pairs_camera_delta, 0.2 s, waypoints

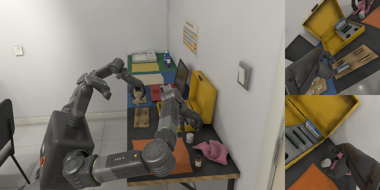R 227 165 1161, 5 91 41, 95 -18 27, 52, tips 15 13 124, 24 80 126, 6 80 125, -10 40 66, -21 39 60. L -30 14 1433, 6 91 41, -100 5 3, 24, tips 15 -28 125, 24 -66 125, 7 -67 126, -10 -40 66, -21 -39 60. Base. Camera 713, -5 -91 -41

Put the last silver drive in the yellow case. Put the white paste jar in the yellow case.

R: position x=+0 y=+0 z=+0 rotation rx=+0.0 ry=-0.1 rz=+0.2 grip=-1 thumb thumb_x=+0 thumb_y=+0 thumb_z=+0 index index_x=+0 index_y=+0 index_z=+0 middle middle_x=+0 middle_y=+0 middle_z=+0 ring ring_x=+0 ring_y=+0 ring_z=+0 little little_x=+0 little_y=+0 little_z=+0 | L: position x=-1 y=+1 z=+1 rotation rx=+0.1 ry=-0.1 rz=+0.3 grip=+1 thumb thumb_x=+0 thumb_y=+0 thumb_z=+0 index index_x=+0 index_y=+0 index_z=+0 middle middle_x=+0 middle_y=+0 middle_z=+0 ring ring_x=+0 ring_y=+0 ring_z=+0 little little_x=+0 little_y=+0 little_z=+0
